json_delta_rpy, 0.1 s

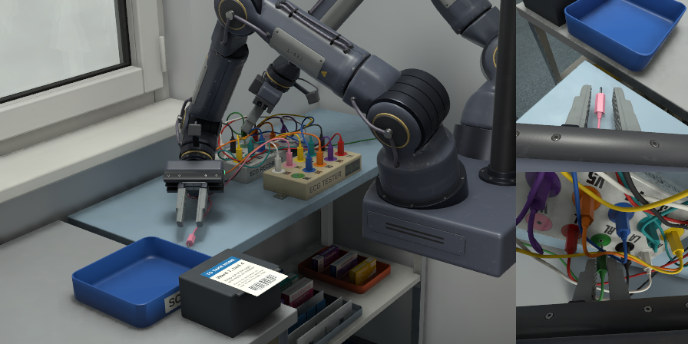R 589 -6 91, 50 25 -83, -50 87 -4, 13. L 416 376 45, -46 69 -56, 83 56 0, 25. Base. Camera -616 1417 707, 59 -72 -36, -78 -63 -3

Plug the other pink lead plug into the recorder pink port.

{"right": {"grip": 0.00}}
